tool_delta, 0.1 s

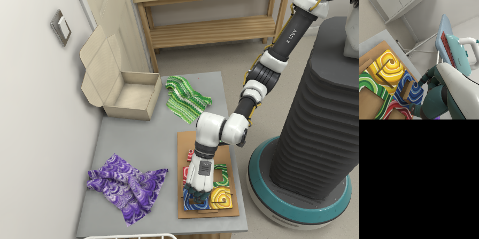R -31 749 300, -38 93 -5, 3 -4 -100, 25, tips 14 19 124, 15 73 125, 6 45 63, -10 43 56, -22 42 51. Base. Camera 1602, -9 78 61, 99 11 0

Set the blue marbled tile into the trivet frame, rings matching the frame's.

R501500501500500500485t502523495i503477494m500500500r500499500l500500500 B500500500
